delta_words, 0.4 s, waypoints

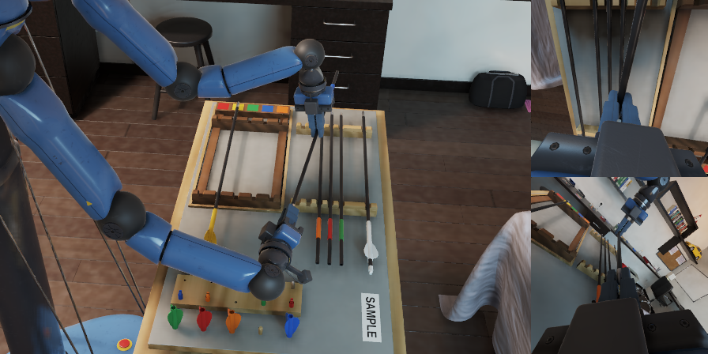R 71 1053 1240, 24 0 97, 53 -84 -13, 8. L 152 1054 1576, 14 99 -4, -96 15 23, 8. Base. Camera 1229, 1 61 79, 100 -1 0

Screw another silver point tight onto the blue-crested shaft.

R right 0 tipaway 11 tipleft 48 close 8 L right 0 tipaway 0 close 8 B500500500
